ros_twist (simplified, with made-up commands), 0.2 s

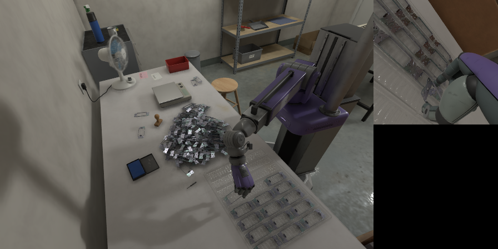R 510 387 61, 19 4 -98, -19 98 0, 16, tips 15 22 122, 15 71 123, 7 34 79, -8 30 71, -17 31 62. Base. Camera 759 730 819, -12 -73 -68, -97 23 -9

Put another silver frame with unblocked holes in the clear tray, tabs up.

twist: {linear: {x: -0.007, y: -0.002, z: -0.003}, angular: {x: 0.01, y: 0.01, z: 0.03}}
gripper: {position: 0.000}
thumb: {thumb_x: 0.000, thumb_y: 0.000, thumb_z: 0.000}
index: {index_x: 0.000, index_y: 0.000, index_z: 0.000}
middle: {middle_x: 0.000, middle_y: 0.000, middle_z: 0.000}
ring: {ring_x: 0.000, ring_y: 0.000, ring_z: 0.000}
little: {little_x: 0.000, little_y: 0.000, little_z: 0.000}
cmd_vel: {linear: {x: 0.000, y: 0.000}, angular: {z: 0.00}}
